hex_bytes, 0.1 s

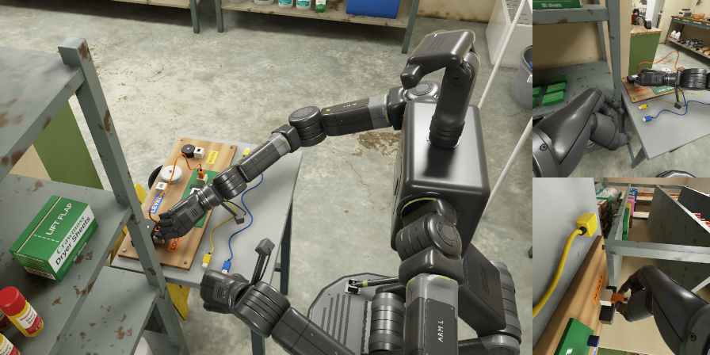R -286 998 729, -83 55 13, -27 -19 -94, 1, tips 11 38 123, 15 63 125, 6 45 63, -11 43 56, -22 42 51. L -86 874 508, 13 82 56, 98 0 -22, 23, tips 15 -20 125, 15 -74 126, 7 -43 74, -10 -40 66, -21 -39 60. Base. Camera 1910, -1 74 68, 100 1 0

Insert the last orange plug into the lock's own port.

7FC805802803806807FFF800800800800800800800800800800800800800800800800800800800800800C1C800800800800800800800800800800800800800800800800800800
